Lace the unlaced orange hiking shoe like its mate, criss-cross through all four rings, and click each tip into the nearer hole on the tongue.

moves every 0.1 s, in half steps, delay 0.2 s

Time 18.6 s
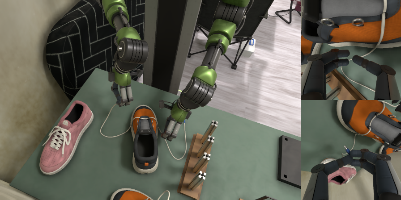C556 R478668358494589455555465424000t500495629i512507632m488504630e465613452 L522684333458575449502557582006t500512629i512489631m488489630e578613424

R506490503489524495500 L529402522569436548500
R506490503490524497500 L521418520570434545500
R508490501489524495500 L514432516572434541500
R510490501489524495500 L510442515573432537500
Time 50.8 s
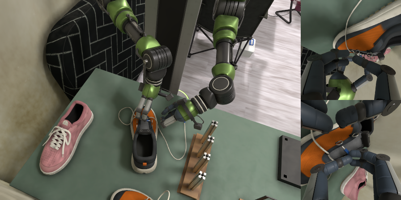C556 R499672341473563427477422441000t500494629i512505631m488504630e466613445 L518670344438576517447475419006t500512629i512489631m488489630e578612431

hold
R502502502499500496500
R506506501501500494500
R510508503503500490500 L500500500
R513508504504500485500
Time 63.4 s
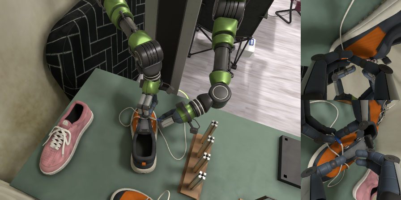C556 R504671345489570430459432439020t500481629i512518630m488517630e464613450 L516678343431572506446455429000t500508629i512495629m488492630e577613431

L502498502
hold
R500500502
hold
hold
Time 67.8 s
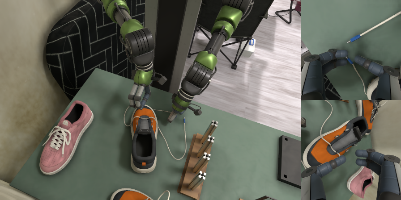C556 R497662348489570430459432439020t500481629i512518630m488518630e462612456 L536697363500599511437508423015t500517630i512485630m488485630e588610441

L498446496501500506500
L493424491499502510500
L488402483500504514500
L485388480498506518500
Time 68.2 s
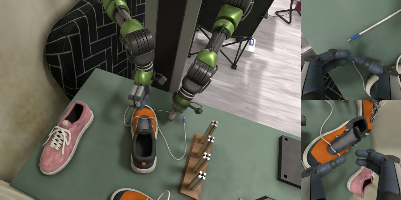C556 R497662348489570430459432439020t500481629i512518630m488518630e462612456 L536693363498599511437507423014t500517630i512485630m488485630e588609442

L485382476499506520500
L487380473499508520500
L494380469499508520500
L503382463499508522500
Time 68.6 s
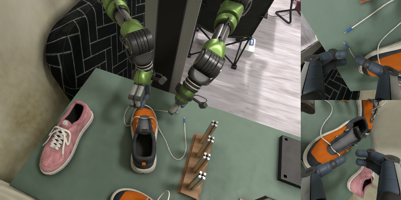C556 R497662348489570430459432439020t500481629i512518630m488518630e462612456 L534675359489599510434500425014t500517630i512485630m488485630e587609445

L516388454499506522500
L529392446499506520500
L543400444499506520500
R504500503502500500500 L553408445499506520500
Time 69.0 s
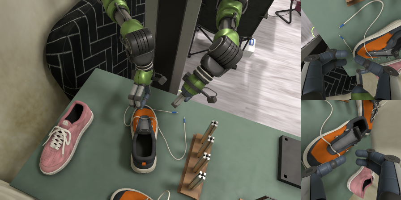C556 R497662348489570430459432439020t500481629i512518630m488518630e462612456 L533655353477597510432491428014t500517630i512485630m488485630e582610443

R524506513514502498500 L573424452497506521500
R547514524526502495500 L592440460497506521500
R565518534535504491500 L609454466497506521500
R571520537541504491500 L611464472497506521500
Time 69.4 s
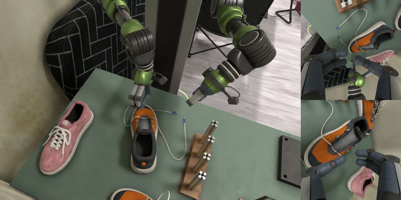C556 R498662349489572431459434437020t500481629i512518630m488518630e462612455 L542639343465593510431482430014t500517630i512485630m488485630e576612434

R571520537541504491500 L582478481
R571522537541504491500
R567526538541504491500
R565528536543504490500
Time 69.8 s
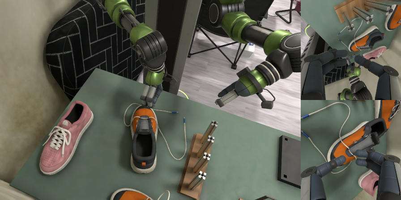C556 R509666355491585449454451426020t500481629i512518630m488518630e466613447 L559632338455589509432472433014t500517630i512485630m488485630e574613424

R558536531543504490500
R556546525541504491500
R549558518541504493500
R542564515539504493500
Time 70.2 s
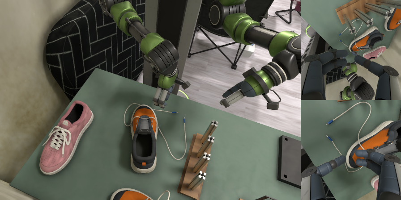C556 R521671361495596471450472418020t500481629i512518630m488518630e471613437 L561632338454589509431472433014t500517630i512485630m488485630e574613423

R532566510533504494500
R521566507524502495500
R511564505514502496500
R505558505
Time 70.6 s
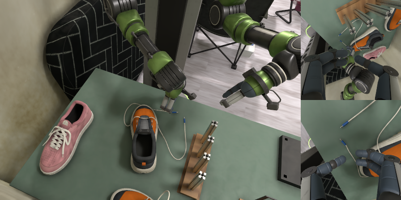C556 R529682364498600494448494415020t500481629i512518630m488518630e477611426 L561632337454589509431472433014t500517630i512485630m488485630e574613423

R501540504
hold
hold
hold
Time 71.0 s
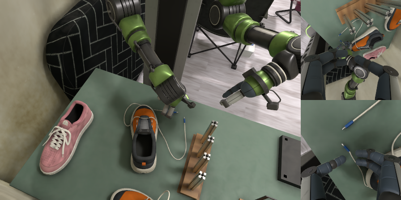C556 R530692365499600501447500415020t500481629i512518630m488518630e480610421 L561632337454589509431472433014t500517630i512485630m488485630e574613423

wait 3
L498498502
hold
hold
R503512508500488500500
R505522511500478500500
R505528511500478500500
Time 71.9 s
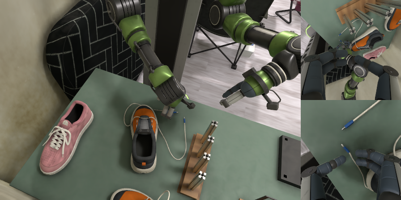C556 R530693365500600500447500415020t500481629i512518630m488518630e480610421 L561632337454589509431472433014t500517630i512485630m488485630e574613423

R501524508
hold
R498506502
hold
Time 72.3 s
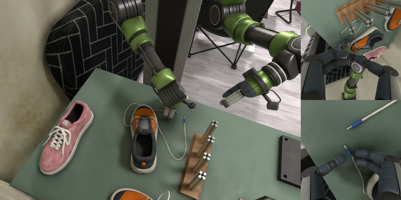C556 R531698366499600500456500410020t500481629i512518630m488518630e482609419 L561632337454589509431472433014t500517630i512485630m488485630e574613423

Rt500500501
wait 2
Rt500504501i500495500m500495500 L498498502
hold
Rt500504500i500495500
Rt500504500i500495500m500495500
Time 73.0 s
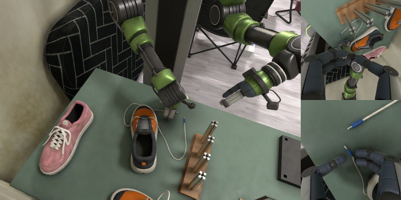C556 R531698366500600500456500410019t500482629i512518630m488517630e482609419 L561632338454589509431472433014t500517630i512485630m488485630e574613423

Rt500504500i500495500m500495500
Rt500504501i500495500m500495500
Rt500504501i500495500m500495500
Rt500504501i500495500m500495500
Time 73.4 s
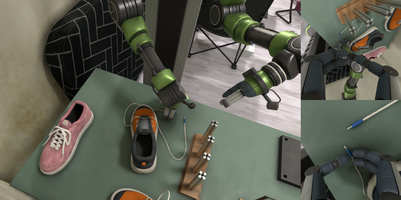C556 R531698366500600500456500410007t500487629i512511631m488511631e482609419 L560632338454589509431472433014t500517630i512485630m488485630e574613423

Rt500504501i500495500m500495500
Rt500504501i500495500m500495500
Rt500499501i500500499m500495500
Rt500501499i500498498m500499499
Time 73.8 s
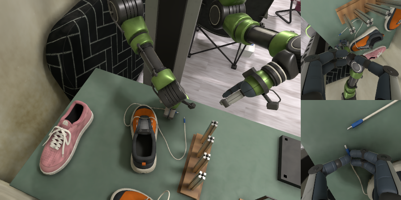C556 R531698366500600500456500410000t500492629i512506631m488506631e482609419 L560632338454589509431472433014t500517630i512485630m488485630e574613423

Rt500504498i500495497m500498498
Rt500505498m500498498
hold
hold
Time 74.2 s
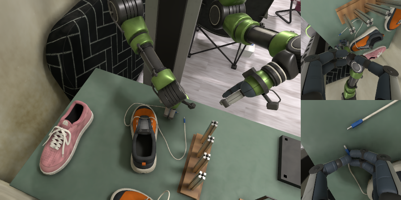C556 R531698366500600500456500410000t500493629i512506631m488503630e482609419 L560632338454589509431472433014t500517630i512485630m488485630e574613423

R498492502
R498484502
R500476502
R500474502
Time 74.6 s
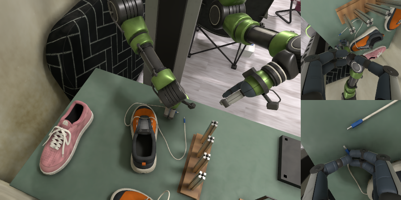C556 R531698366500600500456500410000t500494629i512506632m488503630e482609419 L560632338454589509431472433014t500517630i512485630m488485630e574613423

R498480502
R498490502
hold
hold
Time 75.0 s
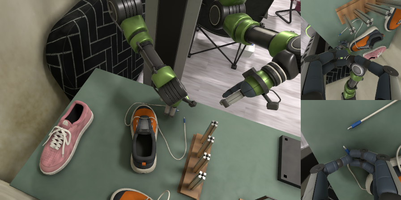C556 R531694366500600500456500410000t500494629i512506632m488503630e482609420 L560632338454589509431472433014t500517630i512485630m488485630e574613423

R489460505488498504500 Lt500496499i500504500m500504500
R479422509477496507500 Lt500498499i500501500m500501500
R463398511467494512500 Lt500496498i500503499m500502499
R449400509465492512500 L491500505500500502500t500499500i500501500m500500501
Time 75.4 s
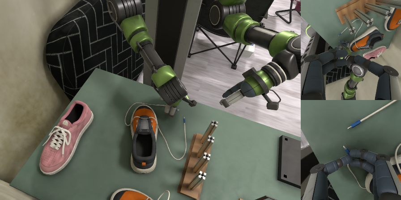C556 R531692366499600499457499410000t500494629i512506632m488503630e481610421 L561632337454589509431472433014t500516630i512485630m488485630e574613423

R428414501466492514500 L457510508505498505500t500498499i500502499m500502499
R411428495466494514500 L418520508507494509500t500499501i500502501m500502501
R400440491466494516500 L391528512511492511500t500499500i500501500m500501500
R394444489466494516500 L379532513511492511500t500500501m500501501
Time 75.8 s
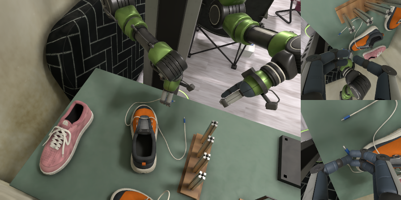C556 R523676367493598480461479410000t500494629i512506632m488503630e473613435 L559632338453588510432471433009t500513629i512488630m488487630e574613424

R390446490466494516500 L381538515512492513500t500499499i500501499m500501499
R392448490466494516500 L385544515512490513500t500500501i500500501m500501500
R398454489466494518500 L397560513514490512500
R411460483466494518500 L407574514514490512500t500500501i500500501
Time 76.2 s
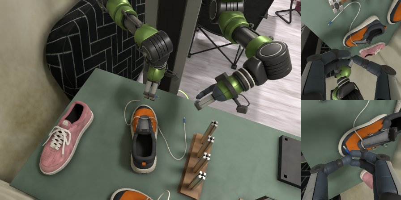C556 R505666364486591460467458415000t500494629i512506632m488503630e466613447 L539638340448584514437472428006t500512629i512489630m488488631e575613429

R444478471466494518500 L423586512512492513500
R480498454466496518500 L437588510509492511500
R521524441466496518500 L461578507507494507500
R548540433468496518500 L481564507
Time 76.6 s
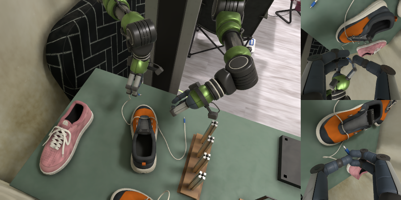C556 R489659361480580443475440424000t500494629i512506632m488503630e461612457 L523649342441579518442475422006t500512630i512489631m488489630e577613431

R551548443475496513500 L495554505500498502500
R543546456 L501550506
R528544468 L503550506
R521538471 L503546506
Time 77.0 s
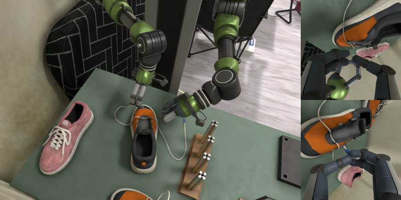C556 R494664350473566429484425436000t500494629i512506632m488503630e462613452 L517661343438576519445475420006t500512630i512489631m488489630e578613430

R512526470t500503498 L501532504
R506514471t500501499i500496498m500499499 L501516504
R503506477
hold
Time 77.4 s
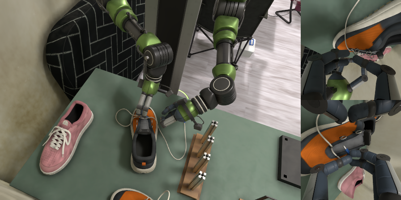C556 R498671344473564428485423438000t500494629i512506632m488503630e466613446 L518669343438576519445475420006t500512630i512489631m488489630e577613430

hold
R500498502
hold
hold
